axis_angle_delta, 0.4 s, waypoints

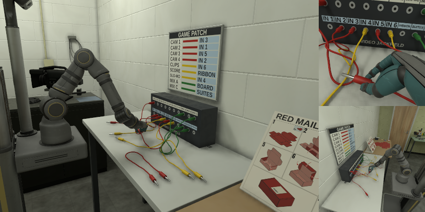R 477 -34 36, 17 62 -77, 96 -27 -1, 3, tips 13 26 105, 14 48 106, 6 37 56. Base. Camera -21 -1065 459, 50 83 -24, 86 -51 1

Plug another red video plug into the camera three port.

position: 5.7 3.1 10.0; rotation: -0.01 0.46 -0.89 11.8; gripper: 0.0; thumb: 0.1 1.3 -0.4; index: 0.1 -1.3 -0.5; middle: 0.0 0.1 -0.3
base: 0.0 0.0 0.0
